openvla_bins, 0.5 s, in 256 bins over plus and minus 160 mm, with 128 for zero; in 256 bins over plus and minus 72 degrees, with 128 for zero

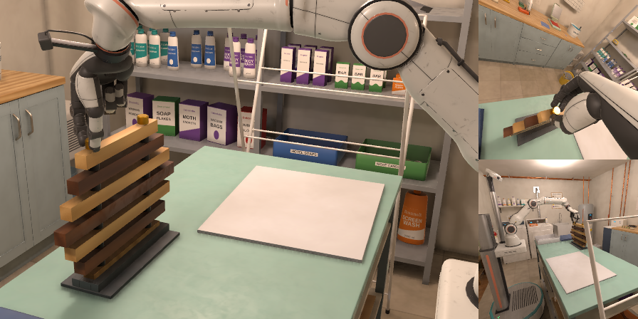R -280 -40 1114, -4 94 33, -44 -32 84, 15, tips 21 48 176, 34 84 178, 9 85 177, -15 61 79, -31 60 72. Base. Camera 664, 2 -94 -34

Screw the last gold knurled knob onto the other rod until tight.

128 128 128 127 142 133 1 128 128 128 128 128 128 128 128 128 128 128 128 128 128 128 128 128 128
